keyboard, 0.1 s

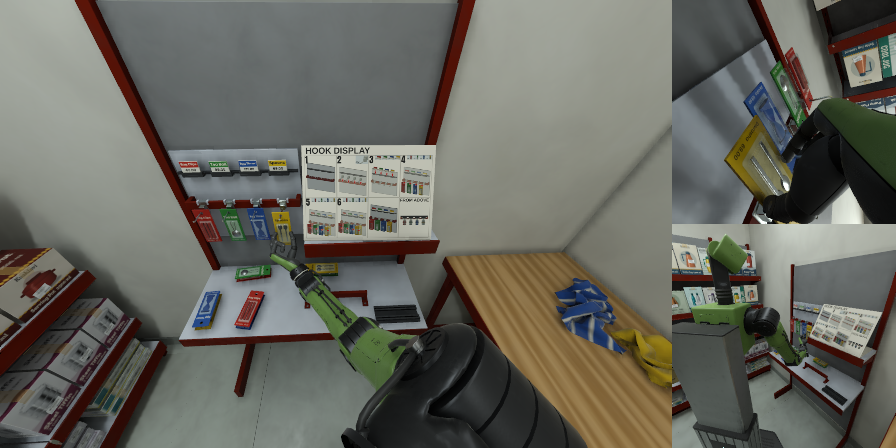R -192 532 614, -5 -54 84, -100 1 -5, 26, tips 15 18 124, 15 73 125, 6 45 63, -11 43 56. Base. Head -44 38. Camera 832, 0 62 79, 100 0 0

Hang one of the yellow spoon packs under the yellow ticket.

> a1 w6 x15
